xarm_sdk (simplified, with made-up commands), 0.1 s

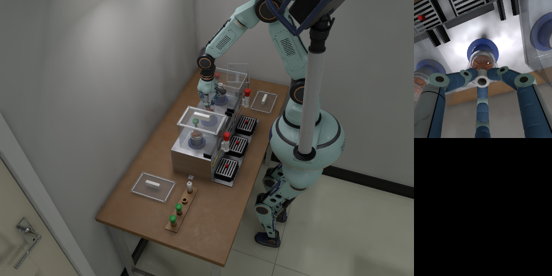R 397 50 983, -1 -2 -100, 76 65 -1, 16, tips 0 -17 146, 14 7 145, -14 7 146. Base. Camera -76 1237 2078, 26 -64 -72, -93 -36 -2
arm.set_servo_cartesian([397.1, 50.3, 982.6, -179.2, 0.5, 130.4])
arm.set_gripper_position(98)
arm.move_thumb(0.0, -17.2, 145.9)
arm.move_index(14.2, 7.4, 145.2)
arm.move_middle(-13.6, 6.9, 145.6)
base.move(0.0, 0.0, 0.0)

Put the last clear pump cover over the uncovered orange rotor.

arm.set_servo_cartesian([397.1, 50.3, 976.6, -179.1, 0.5, 130.4])
arm.set_gripper_position(7)
arm.move_thumb(0.0, -9.1, 142.3)
arm.move_index(7.8, 1.9, 141.4)
arm.move_middle(-6.2, 0.8, 141.6)
base.move(-0.2, 0.2, 0.0)
